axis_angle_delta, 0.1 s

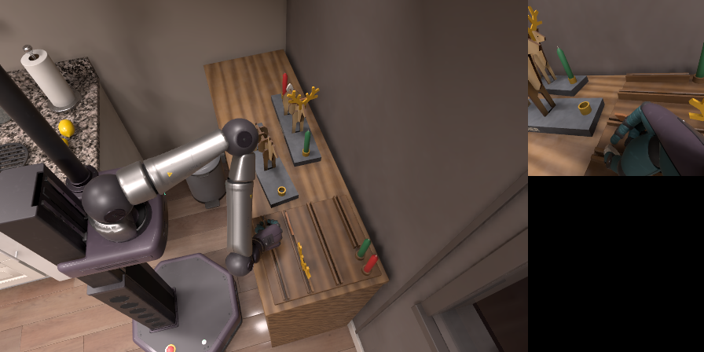R 437 23 62, -3 72 -69, 100 4 0, 4, tips 15 33 124, 15 61 126, 6 43 74, -10 40 66, -22 39 59. Base. Camera 364 -481 1142, 8 54 -84, 98 -21 -4

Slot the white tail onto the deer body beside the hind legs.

position: -0.1 0.4 -0.6; rotation: -0.92 -0.26 -0.29 0.1; gripper: 0.5; thumb: 0.0 0.0 0.0; index: 0.0 0.0 0.0; middle: 0.0 0.0 0.0; ring: 0.0 0.0 0.0; little: 0.0 0.0 -0.1
base: 0.0 0.0 0.0
